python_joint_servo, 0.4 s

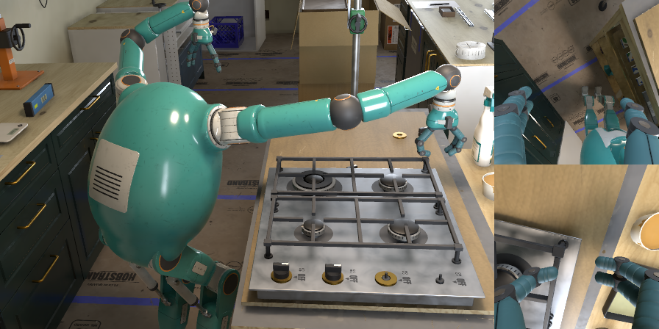R joints 96 101 -66 46 98 -100 11, 429 -702 118, 0 0 -100, 76 -65 0, 48, tips 0 -33 130, 12 32 131, -12 32 131. L joints 120 78 -55 104 -66 115 -29, 446 242 231, 0 0 -100, 0 -100 0, 126, tips 0 75 145, 12 -74 147, -12 -74 147. Torso joints 387. Base. Camera -1034 -1260 868, 67 59 -45, 64 -76 -5
right.servo_j([1.668, 1.763, -1.145, 0.809, 1.719, -1.746, 0.199])
right.gripper.move(0.048)
right.move_thumb(0.000, -0.033, 0.130)
right.move_index(0.012, 0.032, 0.131)
right.move_middle(-0.012, 0.032, 0.131)
left.servo_j([2.103, 1.364, -0.952, 1.814, -1.153, 2.004, -0.501])
left.gripper.move(0.126)
left.move_thumb(0.000, 0.075, 0.145)
left.move_index(0.012, -0.074, 0.147)
left.move_middle(-0.012, -0.074, 0.147)
torso.move(0.387)
base.move(0.000, 0.000, 0.000)

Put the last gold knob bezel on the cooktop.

right.servo_j([1.668, 1.764, -1.144, 0.811, 1.721, -1.744, 0.200])
right.gripper.move(0.049)
right.move_thumb(0.000, -0.034, 0.130)
right.move_index(0.012, 0.033, 0.131)
right.move_middle(-0.012, 0.033, 0.131)
left.servo_j([2.103, 1.363, -0.953, 1.813, -1.154, 2.005, -0.502])
base.move(0.006, 0.002, 0.086)
